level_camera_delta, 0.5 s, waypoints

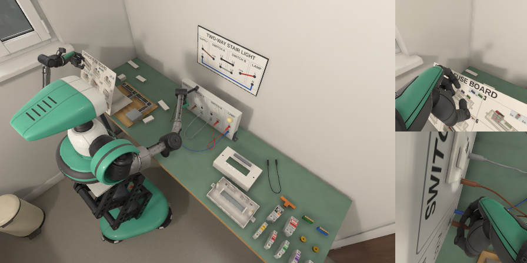R -82 1036 1048, -26 47 85, 32 87 -38, 0, tips 17 35 106, 19 56 108, 7 45 63, -10 43 57, -22 42 52. L -677 801 1099, 57 78 25, 21 16 -96, 13, tips 17 -27 106, 17 -67 107, 7 -43 74, -10 -40 66, -22 -39 60. Base. Camera 1146, 2 80 59, 100 -2 0

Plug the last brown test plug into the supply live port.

R512500512500500500499t504525482i506475480m500500499r499500499l500500499 L501500501500500500501t500500499i500500500m500500500r500500499l500500500 B500500500
